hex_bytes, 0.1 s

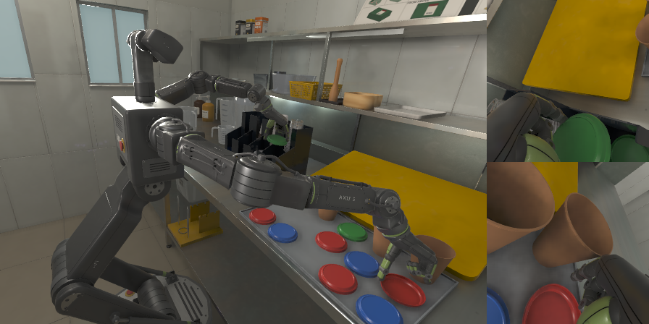R 427 470 489, -1 99 -17, 100 1 -2, 71, tips 15 -12 123, 15 104 124, 6 44 74, -10 40 66, -22 39 60. L 172 309 1136, 4 98 18, -99 1 14, 59, tips 15 5 125, 15 -95 126, 6 -44 67, -10 -42 59, -22 -40 54. Base. Camera 512, 2 36 93, 100 -6 0

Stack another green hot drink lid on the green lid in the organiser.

8008008008008008004428008008008008008008008008008008008008008008007F47EB81E8008008008A8800800800800800800800800800800800800800800800800800800
